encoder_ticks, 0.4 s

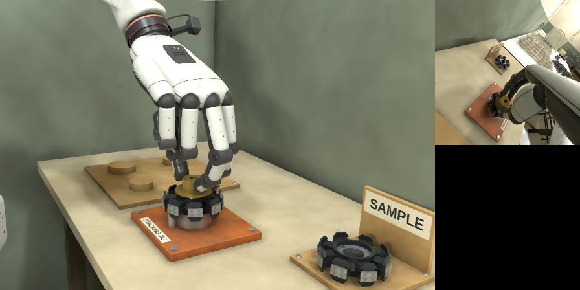R joints -45 8 126 -62 74 106, 437 194 87, -1 0 -100, 55 -83 -1, 35, tips 21 38 177, 33 95 178, 9 95 177, -14 57 94, -31 55 84. Torso joints 467. Camera 374 -414 290, 15 95 -26, 99 -15 2
1532,2134,3479,1347,2890,3249,35,21,38,177,33,95,178,9,95,177,-14,57,94,-31,55,84,467

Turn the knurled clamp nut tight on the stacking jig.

1583,1982,3656,1271,2531,3072,26,21,43,177,33,91,178,9,91,177,-15,57,94,-30,56,84,467
